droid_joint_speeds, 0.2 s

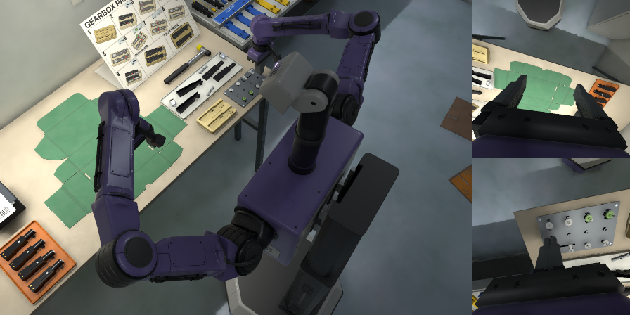R joints 150 76 16 105 -57 -86 51, 448 -444 53, 0 0 -100, 11 99 0, 1. L joints 152 44 54 107 96 111 -166, 428 189 309, 0 0 -100, 0 100 0, 94. Torso joints 687. Base. Camera -108 499 1260, 29 -41 -86, -82 -57 0

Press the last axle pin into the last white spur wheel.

[0.18, 0.30, -0.02, 0.13, -0.10, -0.31, 0.18, 1.00, 0.00, -0.01, 0.00, -0.03, 0.00, 0.01, -0.03, 0.00, -0.007, 0.000, 0.000, 0.00]
